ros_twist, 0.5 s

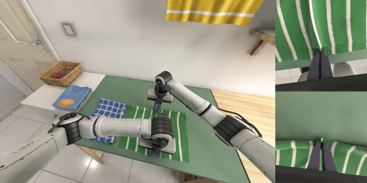R 526 -121 794, 2 -1 -100, -21 -98 0, 7. L 284 -70 795, 0 0 -100, -21 -98 0, 2. Base. Head 0 45. Camera 151 0 1340, 71 0 -71, 0 -100 0

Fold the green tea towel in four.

right_twist: {linear: {x: 0.000, y: -0.003, z: 0.046}, angular: {x: 0.00, y: -0.04, z: 0.01}}
right_gripper: {position: 0.001}
left_twist: {linear: {x: -0.001, y: 0.000, z: 0.045}, angular: {x: 0.00, y: 0.02, z: 0.00}}
left_gripper: {position: 0.000}
cmd_vel: {linear: {x: 0.000, y: 0.000}, angular: {z: 0.000}}
head: {pan: 0.00, tilt: 0.00}
